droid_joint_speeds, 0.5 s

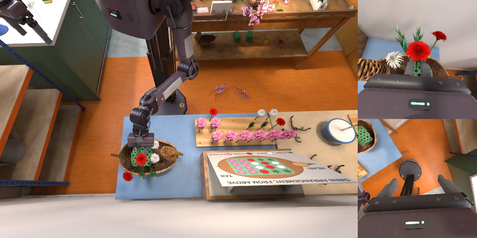R joints -17 146 48 112 -79 54 151, 402 -192 536, 0 -1 -100, 0 -100 1, 110. L joints 8 17 -15 98 15 -64 30, 618 276 188, 66 22 -72, 41 -91 10, 15. Torso joints 920. Base. Camera 659 493 960, -34 -16 -92, -39 92 -2

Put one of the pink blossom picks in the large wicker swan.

[0.00, 0.00, 0.00, 0.00, 0.00, 0.00, 0.00, 0.00, -0.52, 0.19, 0.10, 0.60, 0.02, 0.36, 0.10, 0.78, 0.000, 0.000, 0.000, 0.000]
